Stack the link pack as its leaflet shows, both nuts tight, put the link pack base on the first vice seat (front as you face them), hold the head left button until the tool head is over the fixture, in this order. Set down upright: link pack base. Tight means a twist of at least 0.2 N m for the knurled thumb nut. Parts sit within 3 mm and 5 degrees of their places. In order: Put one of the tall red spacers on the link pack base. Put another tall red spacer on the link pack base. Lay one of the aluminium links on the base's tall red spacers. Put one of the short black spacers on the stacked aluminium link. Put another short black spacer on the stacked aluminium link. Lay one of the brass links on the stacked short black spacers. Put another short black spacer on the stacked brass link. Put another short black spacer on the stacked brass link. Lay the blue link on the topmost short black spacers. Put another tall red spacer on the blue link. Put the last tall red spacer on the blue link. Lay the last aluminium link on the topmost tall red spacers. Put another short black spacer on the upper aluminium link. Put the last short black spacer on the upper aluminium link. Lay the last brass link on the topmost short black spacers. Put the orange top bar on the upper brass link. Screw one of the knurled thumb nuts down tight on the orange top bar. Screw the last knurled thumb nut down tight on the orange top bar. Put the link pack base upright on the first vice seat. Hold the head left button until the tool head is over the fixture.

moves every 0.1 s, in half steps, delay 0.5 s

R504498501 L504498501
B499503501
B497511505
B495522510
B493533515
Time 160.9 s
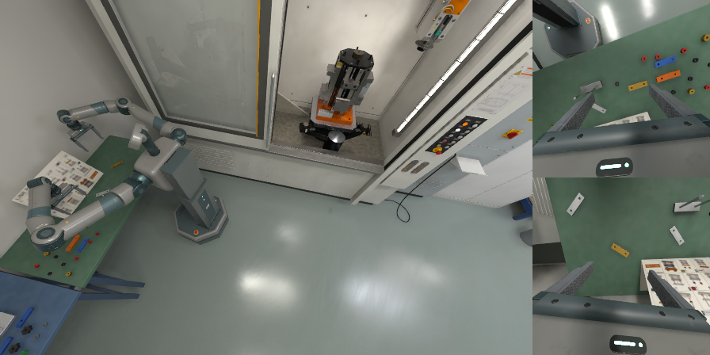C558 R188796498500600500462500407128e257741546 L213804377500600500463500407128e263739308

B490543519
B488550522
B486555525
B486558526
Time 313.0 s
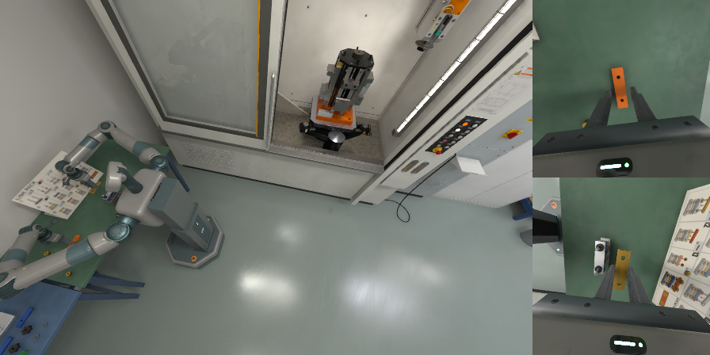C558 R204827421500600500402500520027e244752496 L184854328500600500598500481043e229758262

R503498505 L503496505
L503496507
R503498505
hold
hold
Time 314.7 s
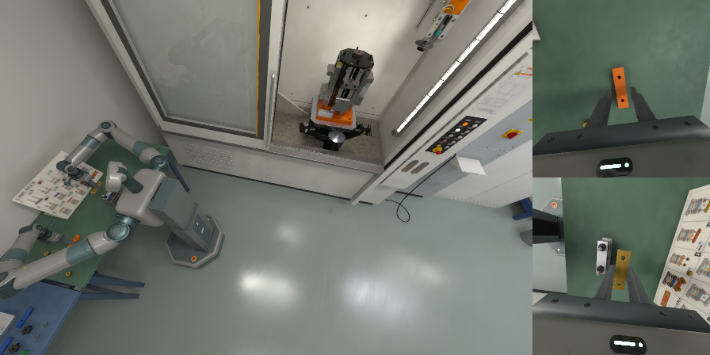C558 R207827420500600500402500520027e244752497 L183854329500600500598500481043e228758262

R525520495 L502498502
R515520499
R506514499
hold
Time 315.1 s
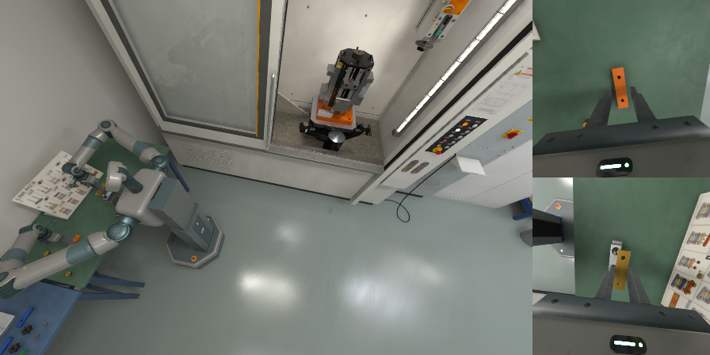C558 R216828417500600500402500520027e245750497 L184854329500600500598500481043e228758262

hold
hold
hold
R502514502 L502518502
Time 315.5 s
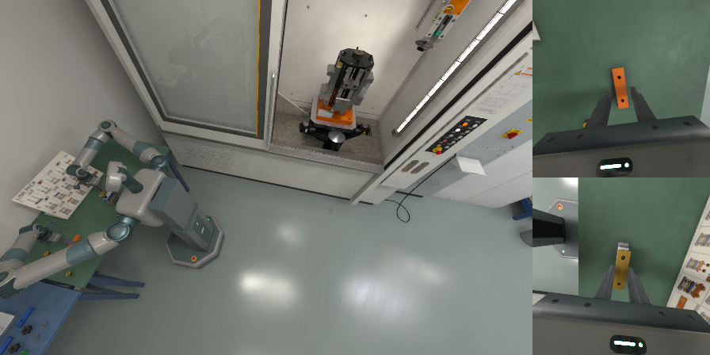C558 R219831416500600500402500520027e244752497 L183854329500600500598500481043e228758262

R502528502 L501536504
R504538503 L501548504
R504534501 L502544502
R504524501 L504530501
L504514501
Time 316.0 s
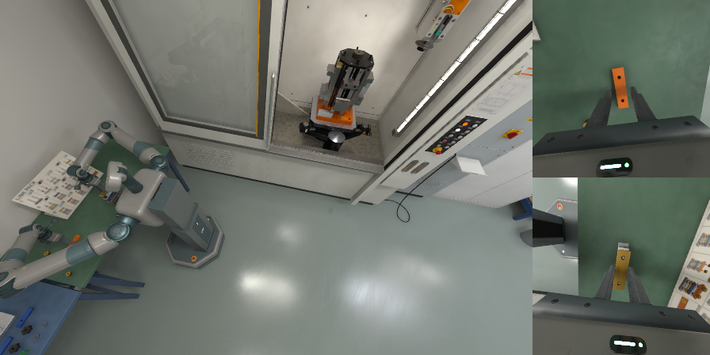C558 R219832416500600500402500520027e244752497 L183855329500600500598500481043e228758262

hold
R502500502500500500519 L504498501500500500471
R502500502
hold
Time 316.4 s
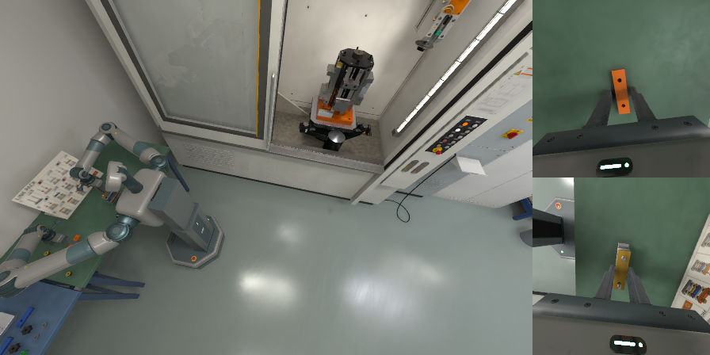C558 R219838416500600500402500520027e243756497 L183862329500600500598500481043e227762263

hold
hold
hold
R505478515 L502472509
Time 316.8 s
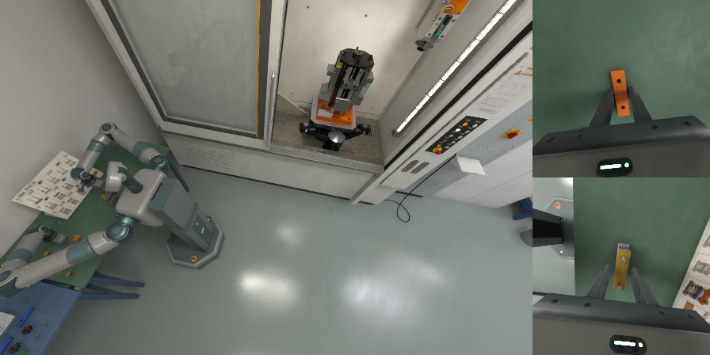C558 R219839416500600500402500520046e243756497 L183863329500600500598500481027e227762263

R510462533 L506446522
R515460566 L512428553e488458530
R521472598 L522424584
R519490622e571502594 L527432609
R510504635 L529440622
R500514636 L532448629
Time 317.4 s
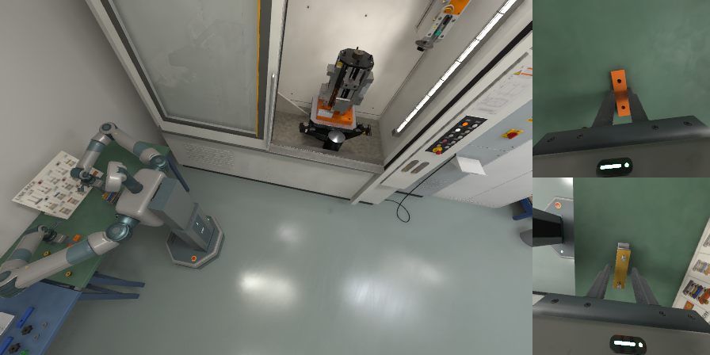C558 R219837418500600500402500520046e244755498 L183860330500600500598500481027e227761263

R492522635 L532454629e460468600
R484528631 L533456631e463466607
R480532631 L533456631e466468610
R478536632 L533456633e470472612
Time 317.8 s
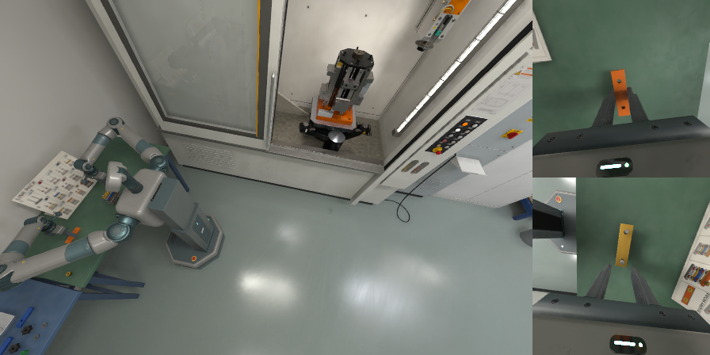C558 R221834435500600500402500520046e255755512 L187849345500600500598500481027e222753273

R476536630 L533456631e473474615
R475534626 L533456631e479476616
R477530618 L531456631e485474617
R482526600 L533456631
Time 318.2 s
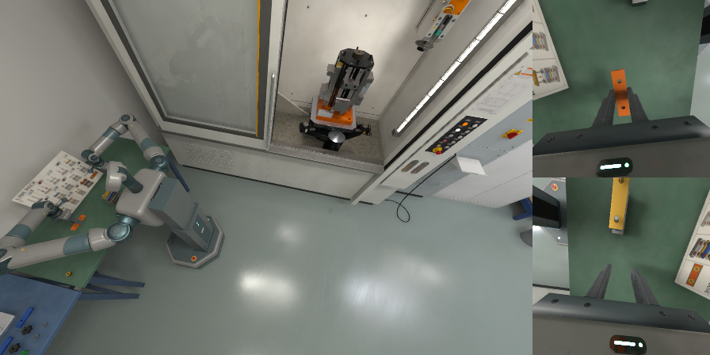C558 R219838456500600499402501519046e267760525 L191843365500600499598500481027e216748289

R486520579 L532456629
R492512549 L532458625
R495506526 L530460618
L525466601
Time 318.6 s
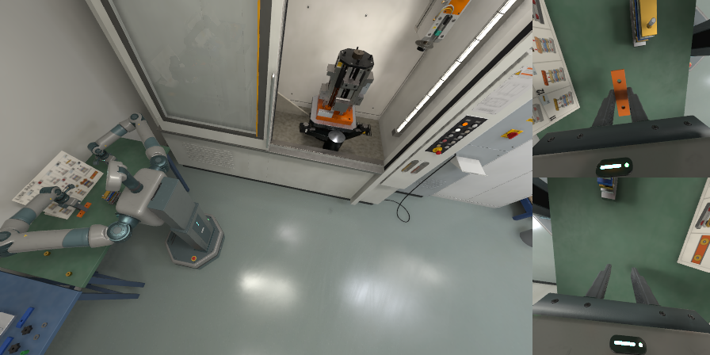C558 R214844476501600499402501519046e276765533 L196836386500600499598500481027e212743307

L521472580
L515480550
hold
R503496496
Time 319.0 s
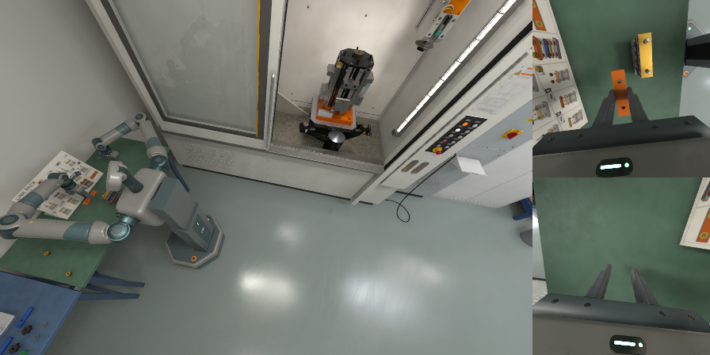C558 R212847486501600499402501519046e280767536 L200830407500600499598500481027e212740326

hold
hold
hold
hold
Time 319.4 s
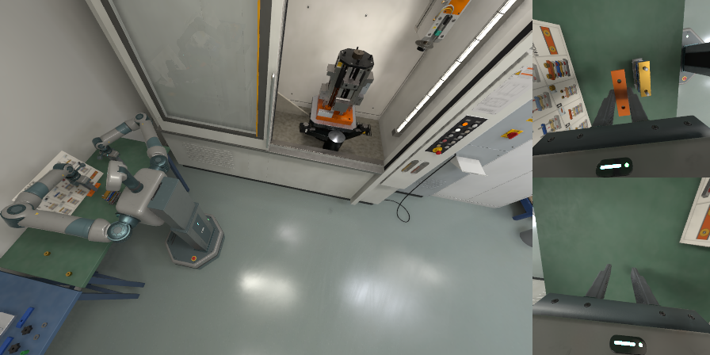C558 R212847487500600500402500520046e280767536 L202827418500600499598500481027e212739335

hold
R501498496 L503498495
R502496492 L502498492
hold
R501496494
hold
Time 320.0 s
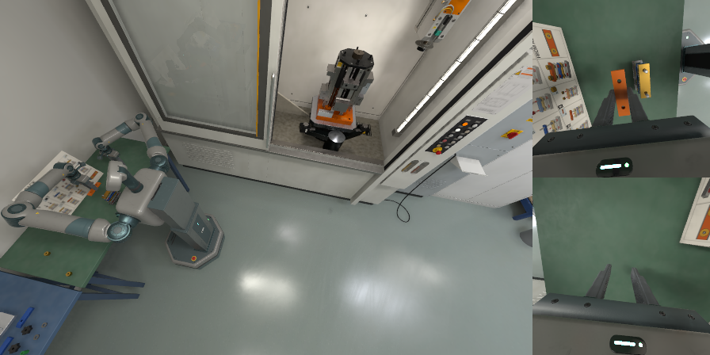C558 R212847487500600500402500520046e281767536 L203827418500600500598500481027e212739335

hold
hold
hold
hold
L519498496
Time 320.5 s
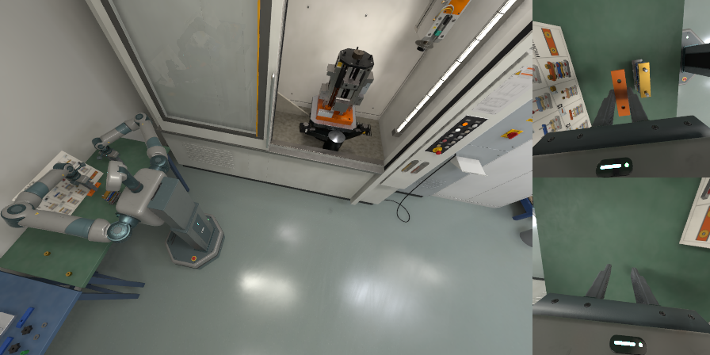C558 R212847486500600500402500520046e280767536 L203827417500600500598500481027e212739335

L536498495e504490501
L552498494e506486501
L560498494500498500500e506484501
L564500494e505488503
L562504494e505490505
L554510494
L542514496
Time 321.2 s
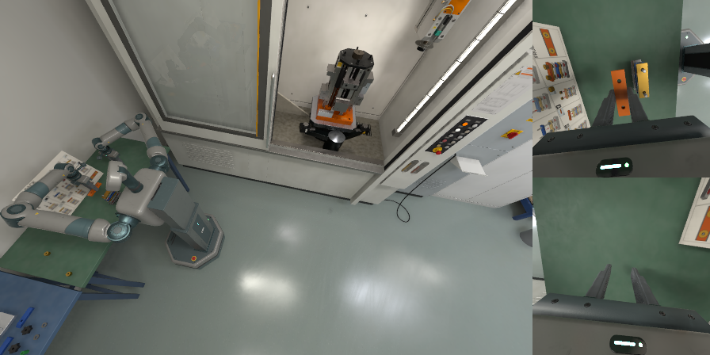C558 R212847486500600500402500520046e280767536 L205827417500600500598500481027e213738335

L527518497
L515518497
L507514497
L503506496
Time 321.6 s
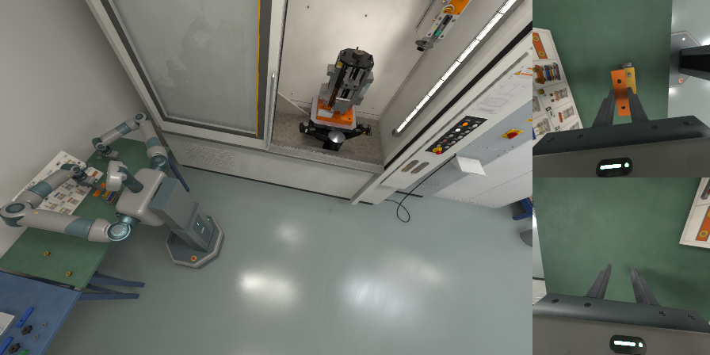C558 R212847486500600500402500520046e280767536 L215828417500600500598500481027e214735335

hold
hold
hold
L502508498
